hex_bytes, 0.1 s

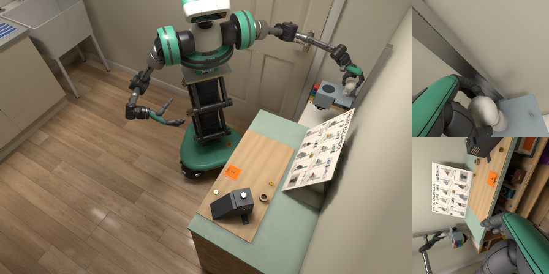R -179 961 868, 86 -16 49, 47 65 -60, 96, tips 15 -12 123, 21 106 124, 4 106 125, -13 107 122, -28 104 102. L 755 1054 1104, 9 99 -6, -98 10 20, 48, tips 13 -18 124, 24 -81 126, 6 -82 126, -9 -41 57, -22 -41 51. Base. Camera 2064, -3 81 59, 100 4 0

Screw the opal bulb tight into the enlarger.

8008008008008008000008008008008008008008008008008008008008008008007FC8027FA802802A3EA7E800800800800800800800800800800800800800800800800800800
